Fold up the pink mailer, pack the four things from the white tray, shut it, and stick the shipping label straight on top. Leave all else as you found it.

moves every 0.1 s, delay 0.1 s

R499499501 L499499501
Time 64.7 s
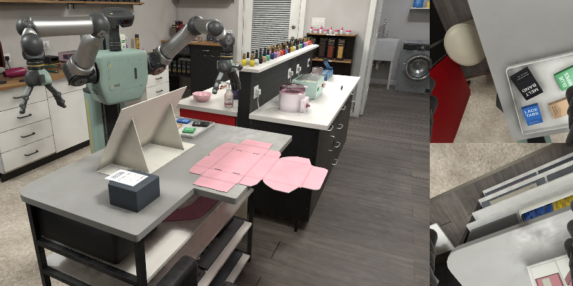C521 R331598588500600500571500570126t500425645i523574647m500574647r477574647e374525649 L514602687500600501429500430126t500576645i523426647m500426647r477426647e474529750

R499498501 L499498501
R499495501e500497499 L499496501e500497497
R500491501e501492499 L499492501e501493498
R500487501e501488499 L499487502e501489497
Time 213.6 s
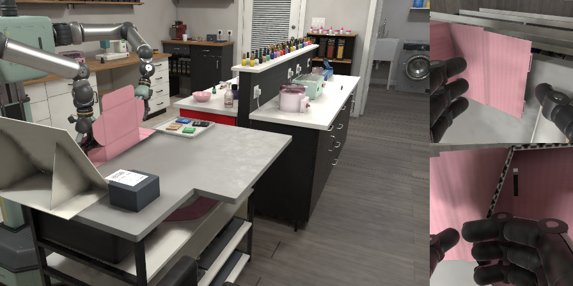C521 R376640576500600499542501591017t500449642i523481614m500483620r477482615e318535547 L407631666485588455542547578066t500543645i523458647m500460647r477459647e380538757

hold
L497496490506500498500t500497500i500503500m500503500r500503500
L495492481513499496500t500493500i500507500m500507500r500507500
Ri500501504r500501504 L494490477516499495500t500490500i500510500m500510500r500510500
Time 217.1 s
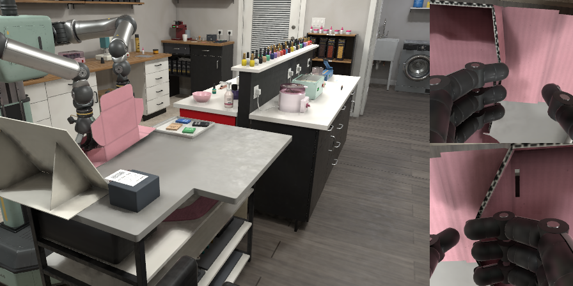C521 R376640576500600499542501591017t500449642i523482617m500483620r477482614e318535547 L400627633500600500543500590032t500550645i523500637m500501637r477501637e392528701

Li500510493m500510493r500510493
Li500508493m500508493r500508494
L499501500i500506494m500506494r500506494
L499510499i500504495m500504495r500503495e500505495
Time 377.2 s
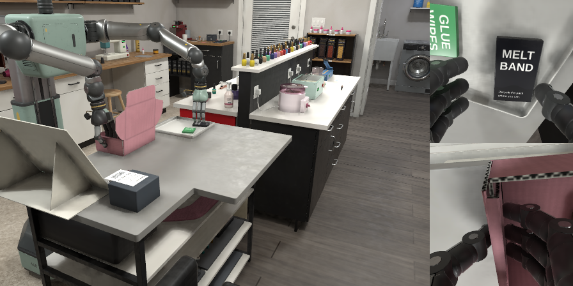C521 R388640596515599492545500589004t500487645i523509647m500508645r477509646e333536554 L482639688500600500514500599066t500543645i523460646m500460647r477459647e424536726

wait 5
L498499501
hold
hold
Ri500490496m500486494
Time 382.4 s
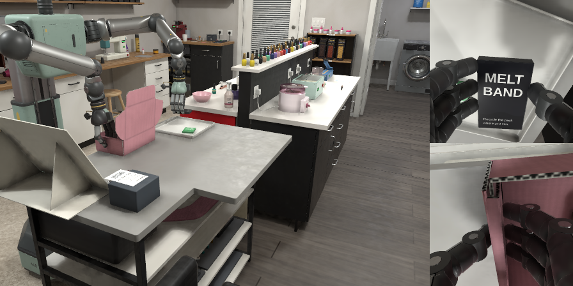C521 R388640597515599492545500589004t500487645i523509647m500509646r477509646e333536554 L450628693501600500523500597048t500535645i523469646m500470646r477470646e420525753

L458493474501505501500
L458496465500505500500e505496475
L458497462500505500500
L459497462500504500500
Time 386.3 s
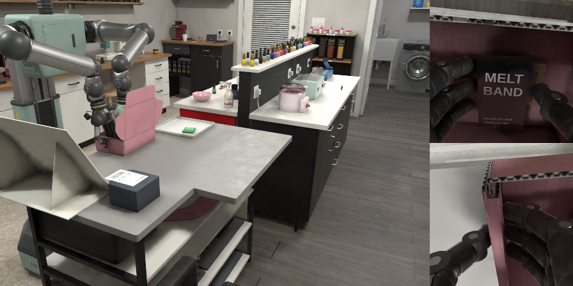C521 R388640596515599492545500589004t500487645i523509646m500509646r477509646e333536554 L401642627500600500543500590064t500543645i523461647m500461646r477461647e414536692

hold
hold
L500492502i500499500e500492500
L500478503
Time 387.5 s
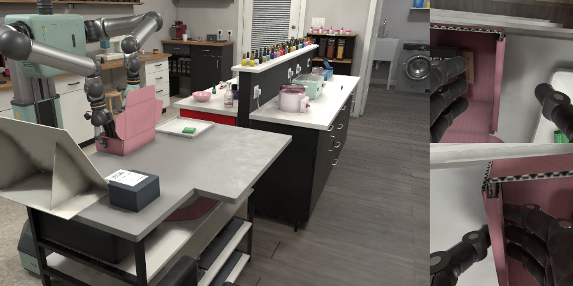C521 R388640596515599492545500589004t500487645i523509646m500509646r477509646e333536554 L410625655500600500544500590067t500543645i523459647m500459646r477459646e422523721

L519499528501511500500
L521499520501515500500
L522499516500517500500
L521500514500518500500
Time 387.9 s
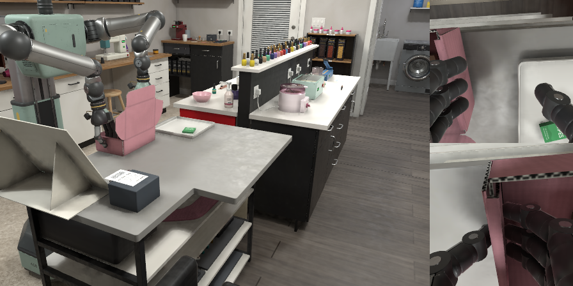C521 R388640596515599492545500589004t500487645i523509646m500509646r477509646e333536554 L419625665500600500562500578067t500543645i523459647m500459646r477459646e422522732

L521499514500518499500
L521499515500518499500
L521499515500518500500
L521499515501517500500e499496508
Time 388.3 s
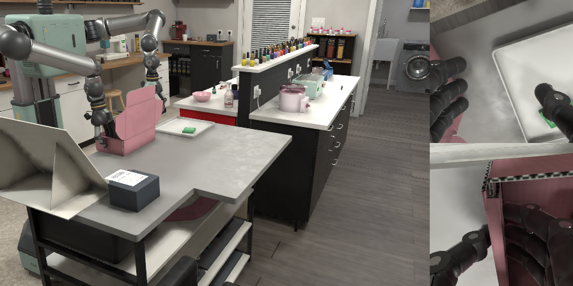C521 R388640596515599492545500589004t500487645i523509646m500509646r477509646e333536554 L428625671500600500581500559067t500543645i523459647m500459646r477459646e422521738

L523499511500517499500e499495502
L528499506500518499500e499494497
L532499502500518500500e500497492
L533498500500518500500
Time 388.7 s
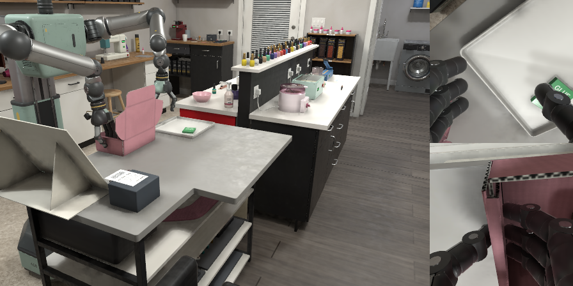C521 R388640597515599492545500589004t500487645i523509646m500509646r477509646e333536554 L442625674499600500595501532067t500543645i523459647m500459646r477459646e421519738

L533498499500518499500
L534498499500518499500
L534499499500518499500e502508483
L535499499500518499500e502510481
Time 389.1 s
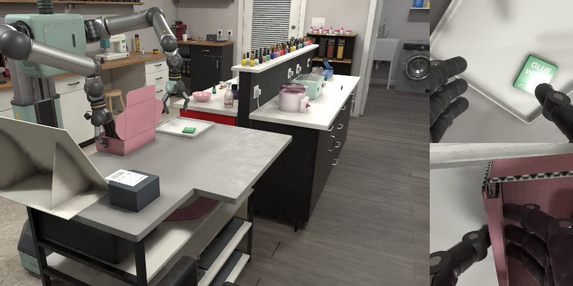C521 R388640596515599492545500589004t500487645i523509646m500509646r477509646e333536554 L456625674500600500600500509067t500543645i523459647m500459646r477459646e422520732

Ri500491497 L533499499500518499500e502511478
L534498498500519499500e501511475
L525499499500514499500e500509479
L512498500500506499500e500506488
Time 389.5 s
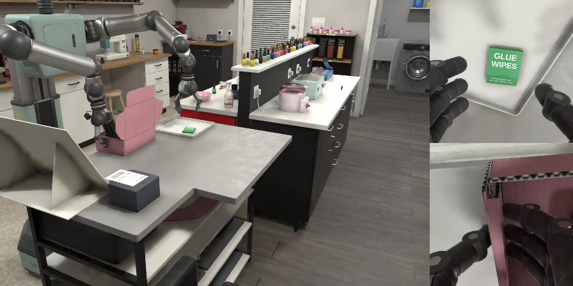C521 R388640596515599492545500589004t500487645i523509647m500509646r477509646e333537554 L470625673500600500599500484067t500543645i523459647m500459646r477459646e422523724

hold
hold
L498500501
hold
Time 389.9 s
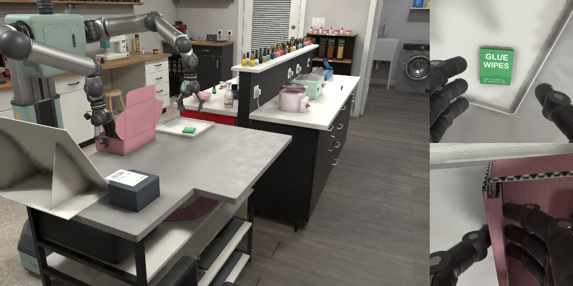C521 R388640597515599492545500589004t500487645i523509647m500509646r477509646e333536554 L471625673500600500599500483067t500543645i523459647m500459646r477459646e422523724

hold
L498500499
L497500500
hold
hold
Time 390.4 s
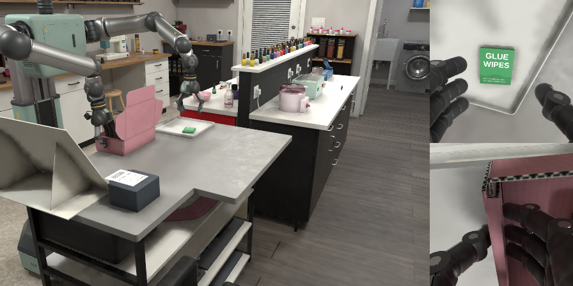C521 R388640596515599492545500589004t500487645i523509647m500509646r477509646e333536554 L470625673500600500599500483067t500543645i523459647m500459646r477459646e422524724

L499499500
L498502499
L496516496
L494530492
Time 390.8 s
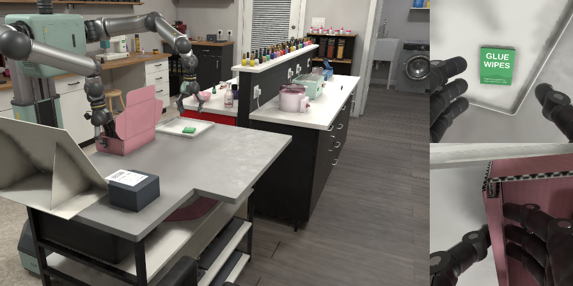C521 R388640597515599492545500589004t500487645i523509647m500509646r477509646e333536554 L469630671500600500599500483067t500543645i523459647m500459646r477459646e422525723

L494536490
L495534491
L496525495
L497518499
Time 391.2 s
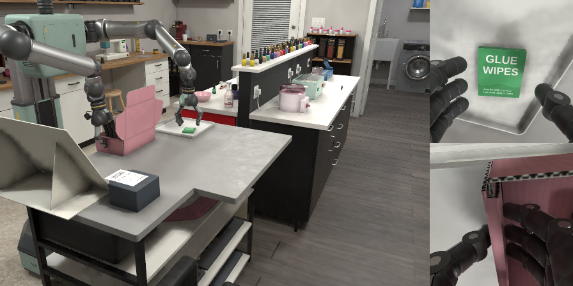C521 R388640596515599492545500589004t500487645i523509647m500509646r477509646e333536554 L468642668500600500599500483067t500543645i523459647m500459646r477459646e423535718

L499515501
L499514501
L499508501
hold
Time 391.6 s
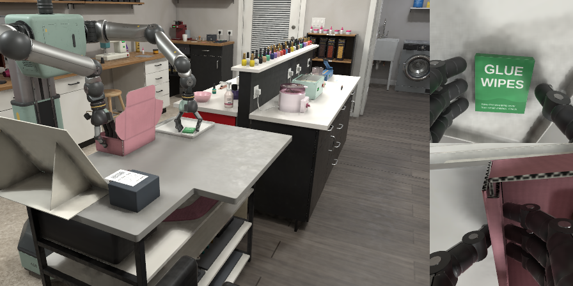C521 R388640597515599492545500589004t500487645i523509647m500509646r477509646e333536554 L468647668500600500599500483067t500543645i523458646m500458646r477459646e422538717

hold
Lt500496500i500504500m500504500r500503500
Lt500495500i500505500m500505500r500505500
hold
Ri500490496 Lt500495500i500505500m500505500r500505500
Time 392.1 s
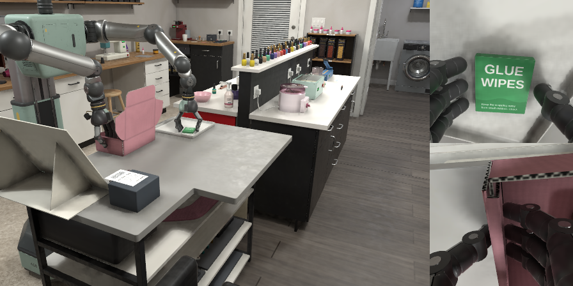C521 R388640596515599492545500589004t500487645i523509647m500509646r477509646e333536554 L468647668500600500599500483062t500540645i523460646m500460646r477460646e422538716

L500502501t500495500i500505500m500505500r500505500
Lt500495500m500505500r500505500
Lt500495500i500505501
Lt500495500m500505501r500505501
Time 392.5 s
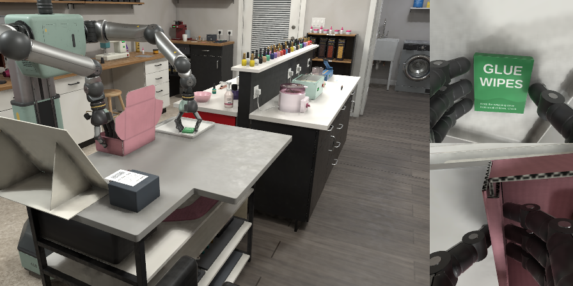C521 R388640596515599492545500589004t500487645i523509647m500509646r477509646e333536554 L468647668500600500599500483054t500536645i523463646m500464646r477464646e422538716

Lt500500499i500505500m500505500r500505500
Li500505500m500499500r500499500
Li500505500m500499500r500499500
Li500505500
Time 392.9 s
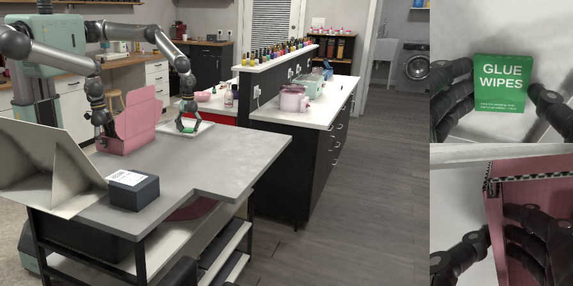C521 R388640596515599492545500589004t500487645i523509647m500509646r477509646e333536554 L468647668500600500599500483054t500536645i523465646m500465646r477465647e422538716

hold
L500499501
L499494501t500497500i500501500m500502500r500502500
L499486501t500493500i500501500m500504500r500504500
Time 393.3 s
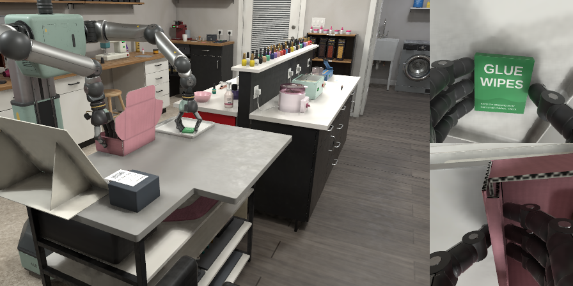C521 R388640596515599492545500589004t500487645i523509647m500509646r477509646e333536554 L468647668500600500599500483055t500536644i523467647m500464647r477465647e422538717

L499478501t500490499i500502499m500505499r500505499
L498480501t500491499i500504499m500505499r500505499
L498489501t500492498i500506499m500505499r500506499
L499497501t500500501i500502501m500502501r500502501
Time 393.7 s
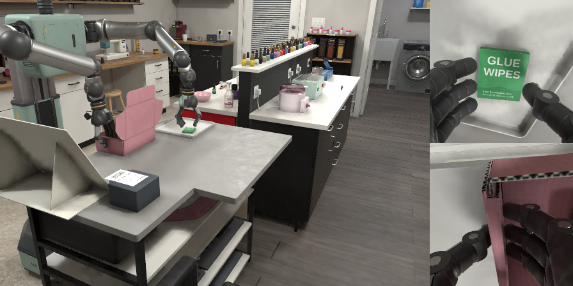C521 R388639597515599492545500589004t500487645i523509647m500509646r477509646e333536554 L468640668501600500599499483039t500527644i523470646m500470646r477470646e423533719

Lt500499502i500503501m500503501r500504501
Lt500498502i500503501m500504501r500504501
Li500505500m500505500r500505500
Lt500495500i500505500m500505500r500505500
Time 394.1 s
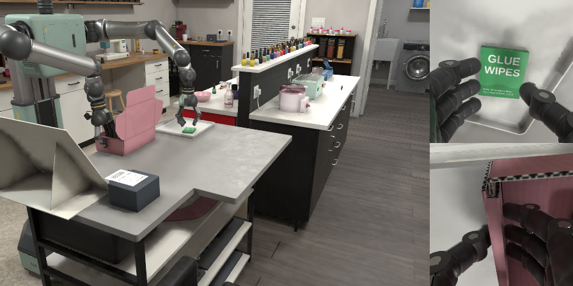C521 R388640596515599492545500589004t500487645i523509647m500509646r477509646e333536554 L468640668500600500599500483035t500526645i523473647m500473647r477474647e423533719

Lt500494500i500505500m500505500r500506500
Li500505500m500505500r500505500
Lt500495500i500505500m500505500r500505500
Lt500495500i500505500m500505500r500506500
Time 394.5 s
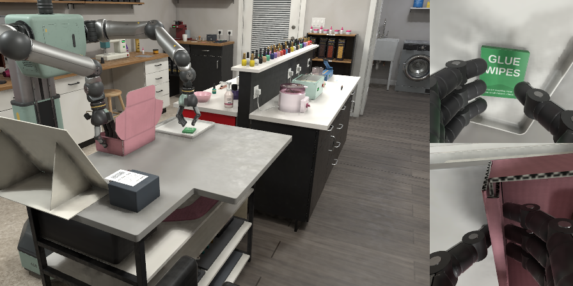C521 R388640596515599492545500589004t500487645i523509647m500509646r477509646e333536554 L468640668500600500599500483024t500521645i523479647m500479647r477480647e423533719

Lt500495500i500505500m500505500r500505500
Lt500495500i500505500m500505500r500506500
Lt500495500i500505500m500505500r500506500
Lt500495500i500505500m500505500r500506500
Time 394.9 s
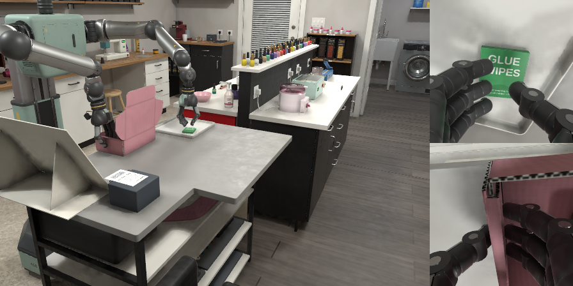C521 R388640596515599492545500589004t500487645i523509647m500509646r477509646e333536554 L468640668500600500599500483012t500515645i523485647m500485647r477487647e423533719

Lt500495500i500505500m500505500r500506500
Lt500495500i500505500m500505500r500506500
Lt500495500i500505500m500505500r500506500
Lt500504500i500497500m500498500r500495500
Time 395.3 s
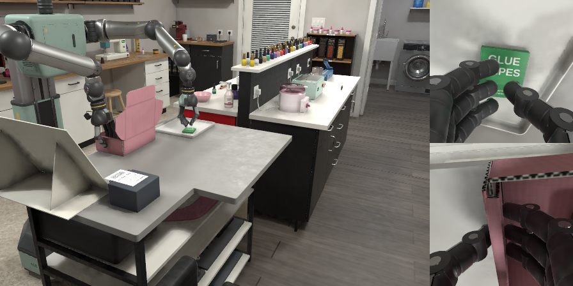C521 R388640596515599492545500589004t500487645i523509647m500509646r477509646e333536554 L468640668500600500599500483003t500510645i523490647m500490647r477493647e423533719

Lt500509500i500492500m500493500r500490500
Lt500513500i500489500m500489500r500487500
Lt500513500i500488500m500487500r500486500
Lt500513500i500488500m500487500r500487500
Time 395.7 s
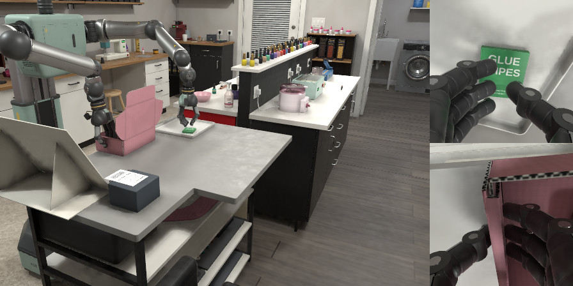C521 R388640596515599492545500589004t500487645i523509647m500509646r477509646e333536554 L468640668500600500599500483020t500519645i523482647m500482647r477482647e423533719

Lt500513500i500488500m500487500r500487500
Lt500513500i500488500m500488500r500487500
Lt500513500i500488500m500488500r500488500
Lt500513500i500488500m500488500r500488500
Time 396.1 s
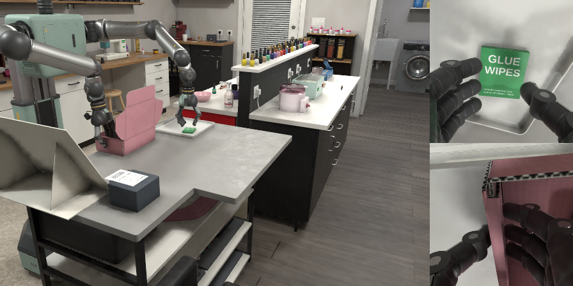C521 R388640596515599492545500589004t500487645i523509647m500509646r477509646e333536554 L468640668500600500599500483045t500532645i523469647m500469647r477469647e423533719

Lt500511500i500490500m500490500r500490500
hold
hold
hold
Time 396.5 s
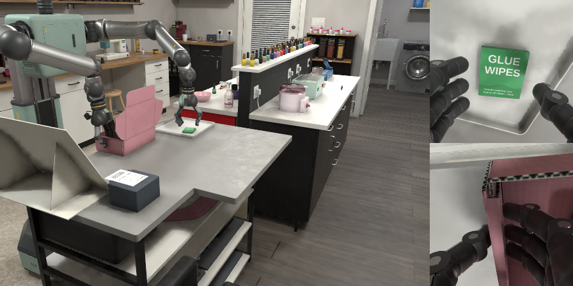C521 R388640596515599492545500589004t500487645i523509647m500509646r477509646e333536554 L468640668500600500599500483068t500543645i523458647m500458647r477458647e423533719

hold
L499501500500501500500
L501504499500504500500
L501505498500505500500
hold
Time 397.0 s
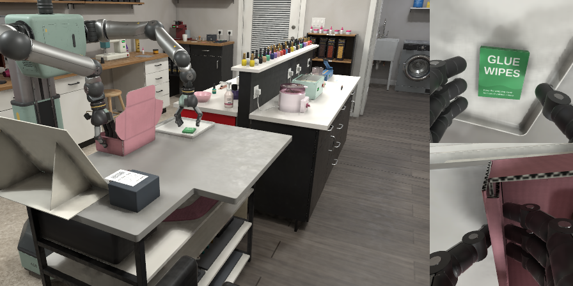C521 R388640596515599492545500589004t500487645i523509647m500509646r477509646e333536554 L468642668500600500598500479068t500544645i523458647m500458647r477458647e422534717

L499500500
hold
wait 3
L499498501
hold
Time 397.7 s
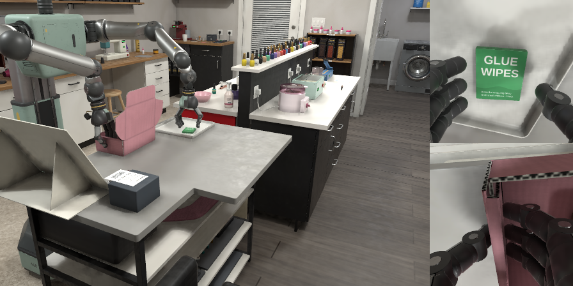C521 R388640596515599492545500589004t500487645i523509647m500509646r477509646e333536554 L468642668500600500598500478068t500544645i523458647m500458647r477458647e422535717

L499498501
hold
hold
L499505501
L499512501
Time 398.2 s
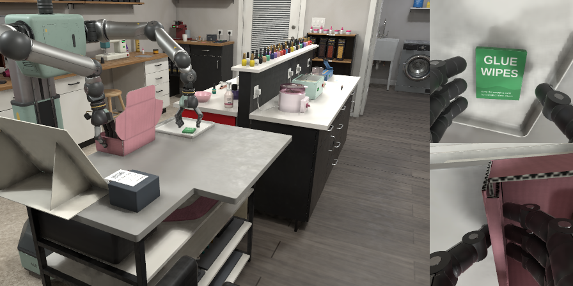C521 R388640596515599492545500589004t500487645i523509647m500509646r477509646e333536554 L469642668500600500598500478068t500544645i523458647m500458647r477458647e422535717

L499515500e498517493
Ri500489495 L499513500
L499508501
hold
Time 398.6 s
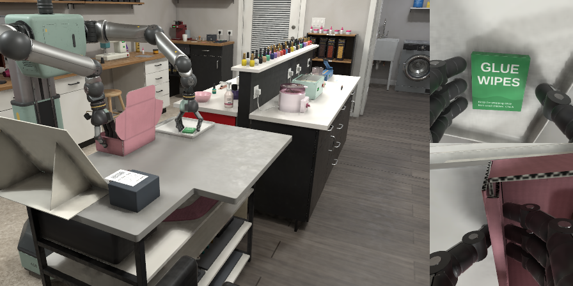C521 R388640596515599492545500589004t500487645i523509647m500509646r477509646e333536554 L469647668500600500598500478069t500544645i523458647m500458647r477458647e422539716

hold
Li500499500
Lt500499500i500502500m500502500r500502500
Lt500496500i500505500m500505500r500505500
hold
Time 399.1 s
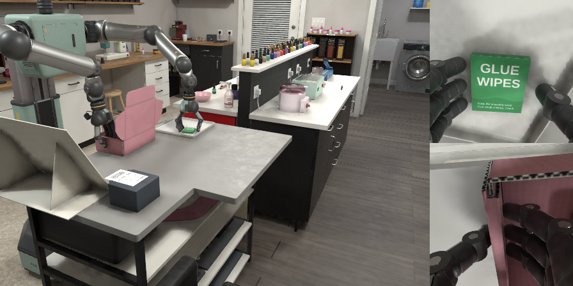C521 R388640596515599492545500589004t500487645i523509647m500509646r477509646e333536554 L469647668499600500598501478067t500543645i523459646m500458647r477458647e422540715

Lt500495500i500505500m500505500r500505500
Lt500495500i500505500m500505500r500505500
Lt500495500i500505500m500505500r500505500
Lt500495499i500505500m500505500r500505500
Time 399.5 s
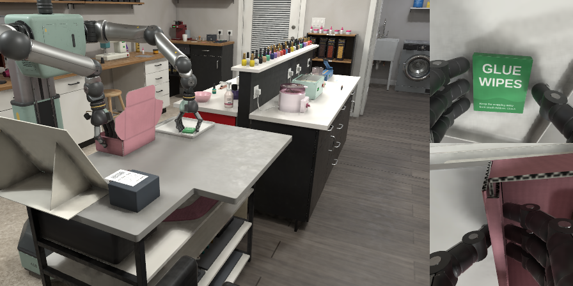C521 R388640596515599492545500589004t500487645i523509647m500509646r477509646e333536554 L468647668499600500598501478060t500539645i523462646m500462646r477461647e422540715

Lt500495499i500505500m500505500r500505500
Lt500495500i500505500m500505500r500505500
Lt500495500i500505500m500505500r500505500
Lt500501500i500501500m500505500r500505500
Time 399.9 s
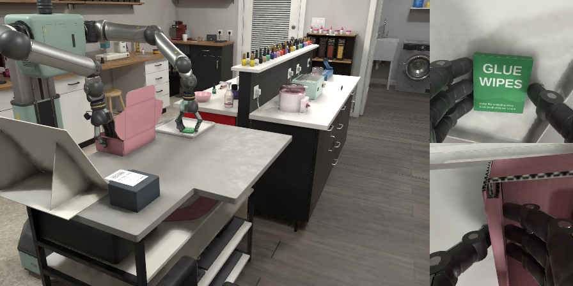C521 R388640596515599492545500589004t500487645i523509647m500509646r477509646e333536554 L468647668499600500598501478052t500534645i523465646m500465647r477465647e422540715

Lt500498500m500501500r500501500
Lt500493499i500503500m500503500r500503500
Lt500488497i500505499m500504499r500505499
Lt500488497i500506499m500505499
Li500507499m500507499r500507499
Lt500490498
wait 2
L499497501
L499492501
L500483501
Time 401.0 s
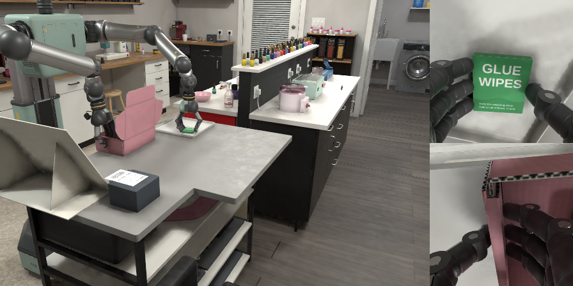C521 R388640596515599492545500589004t500487645i523509647m500509646r477509646e333536554 L468647668500600500598500478050t500533645i523466646m500466646r477465646e422539716

L498477501
L498483501
L498493500
hold
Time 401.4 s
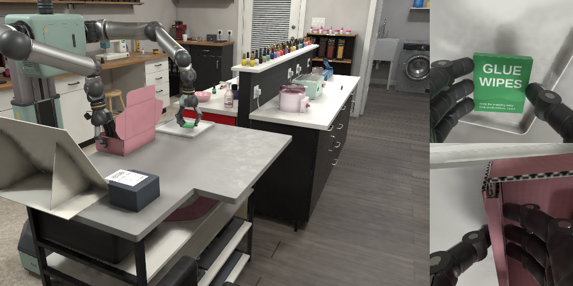C521 R388639597515599492545500589004t500487645i523509647m500509646r477509646e333536554 L468640668500600500598500478050t500533645i523466646m500466646r477466646e423535718

hold
L481492504500492500500
L462484508500484500500
L455479510500481500500
